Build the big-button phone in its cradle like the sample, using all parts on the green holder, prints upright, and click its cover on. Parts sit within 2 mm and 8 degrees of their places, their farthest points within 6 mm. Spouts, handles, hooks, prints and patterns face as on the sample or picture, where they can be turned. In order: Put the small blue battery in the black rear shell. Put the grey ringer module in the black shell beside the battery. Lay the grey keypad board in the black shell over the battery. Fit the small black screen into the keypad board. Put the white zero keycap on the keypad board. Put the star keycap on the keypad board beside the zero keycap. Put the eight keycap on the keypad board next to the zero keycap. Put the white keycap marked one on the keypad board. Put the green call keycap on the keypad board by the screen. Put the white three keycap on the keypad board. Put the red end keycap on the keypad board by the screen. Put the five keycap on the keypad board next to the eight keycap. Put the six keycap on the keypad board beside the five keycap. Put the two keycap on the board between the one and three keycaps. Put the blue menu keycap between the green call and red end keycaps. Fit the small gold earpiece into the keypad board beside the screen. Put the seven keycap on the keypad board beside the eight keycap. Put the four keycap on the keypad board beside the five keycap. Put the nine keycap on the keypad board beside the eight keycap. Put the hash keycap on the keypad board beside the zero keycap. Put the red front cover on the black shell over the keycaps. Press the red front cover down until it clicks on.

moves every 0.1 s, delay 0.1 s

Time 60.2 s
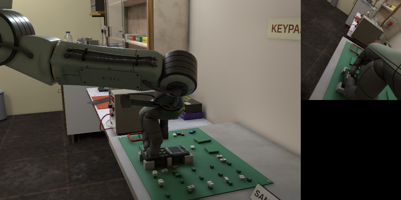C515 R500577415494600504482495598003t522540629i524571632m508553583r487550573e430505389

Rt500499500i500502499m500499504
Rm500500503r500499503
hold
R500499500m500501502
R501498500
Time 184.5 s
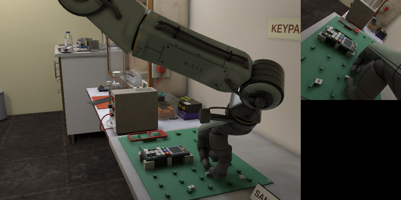C515 R535582400496600498479501598004t522540629i524573631m508553589r487548580e475483382

R500496500
hold
hold
R498501498501500498500t500501500i500498500
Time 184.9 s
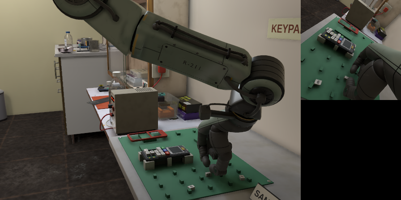C515 R535581400496600498479501598004t522540629i524573631m508553589r487548580e473484382

R496503497502500495500t500502499i500498499m500500499r500500499
R496506498t500501500i500499500m500500501r499500500
R498507500m500500501
R500505500r500500501
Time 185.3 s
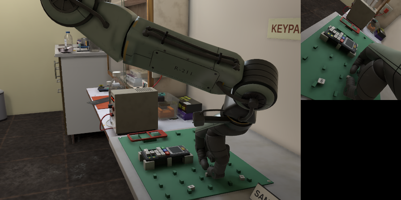C515 R534582399500600500479501598002t522541629i524572630m508553589r486548579e469487382

hold
hold
Rt500502500i500498500
Rt500505500i500495500
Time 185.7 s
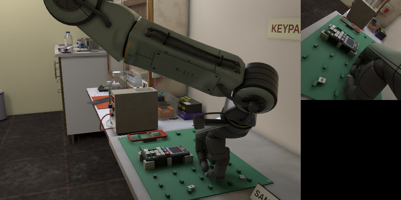C515 R534583399500600500479500598002t522541629i524572631m508553590r487548580e470487381

Ri501495500
Rt500504500i501495500
Rt500504500i501495500
Rt500499499i500499499
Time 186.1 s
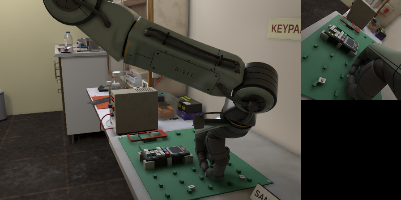C515 R534583399500600499479500598000t522546629i525567631m508553590r487548580e470487381

Rt500502498i500497498m500500498r500500498
Rt501503497i501497497m500499496r500500496
Rt501504498i501496498
R500499500m500500496r500500496
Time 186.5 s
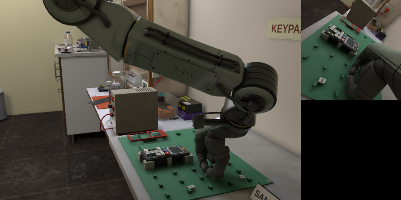C515 R534583399500600499479500598000t522545628i525566631m508552587r487549577e470487382

R500497500m500500496r500500497
R500495501m500500496r500500497
R500494501m500500496r500501497
R500495500
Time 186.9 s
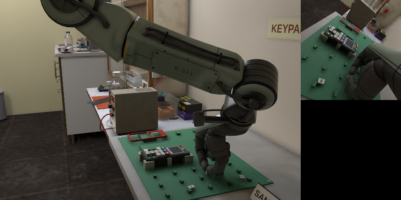C515 R534582399500600500479501598000t522545629i525566631m508552582r487549573e469487382

R500496500m500501497r500501497
hold
hold
hold
R499500503501496500500
